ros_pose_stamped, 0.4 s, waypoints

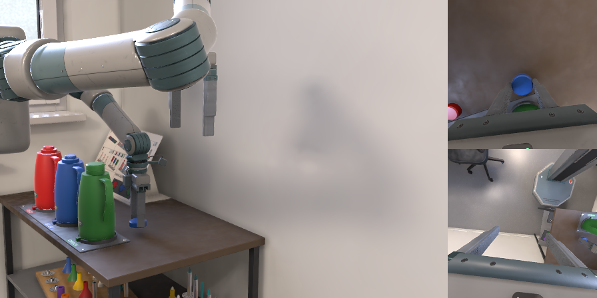R 398 -391 445, 0 0 -100, 0 100 0, 128. L 533 155 48, 0 0 -100, -16 -99 0, 56. Base. Camera -243 -1421 626, 57 80 -19, 82 -58 2
right_pose: {position: {x: 0.3977, y: -0.3906, z: 0.4451}, orientation: {x: 0.001, y: -1.000, z: 0.001, w: 0.001}}
right_gripper: {position: 0.1280}
left_pose: {position: {x: 0.5333, y: 0.1554, z: 0.0482}, orientation: {x: -0.997, y: 0.082, z: -0.001, w: 0.001}}
left_gripper: {position: 0.0564}
base: {forward: 0.0000, left: 0.0000, turn_left: 0.000}

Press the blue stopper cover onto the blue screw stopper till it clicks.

right_pose: {position: {x: 0.3975, y: -0.3907, z: 0.4452}, orientation: {x: 0.001, y: -1.000, z: 0.001, w: 0.001}}
left_pose: {position: {x: 0.4913, y: 0.2220, z: 0.1992}, orientation: {x: -0.998, y: 0.066, z: 0.001, w: -0.001}}
left_gripper: {position: 0.0465}
